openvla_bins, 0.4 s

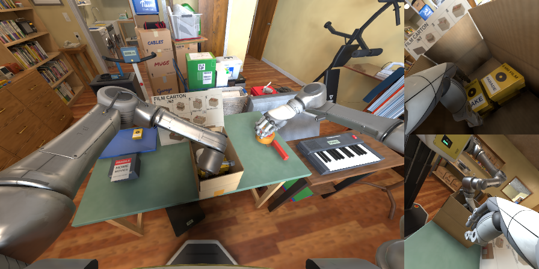R 272 1 602, -30 68 66, -91 1 -42, 10, tips 16 37 134, 25 63 135, 6 64 135, -11 64 131. L 16 157 683, -2 70 71, 22 70 -68, 62, tips 10 2 134, 16 -105 135, 7 -47 80, -11 -44 71. Base. Head 0 46. Camera 1466, 0 -70 -72

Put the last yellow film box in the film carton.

128 128 128 128 128 128 25 128 128 128 128 128 128 128 128 128 128 128 128 128 109 108 128 128 128 152 128 128 128 128 128 128 128 128 128 128 128 128 128 128 128 128 128
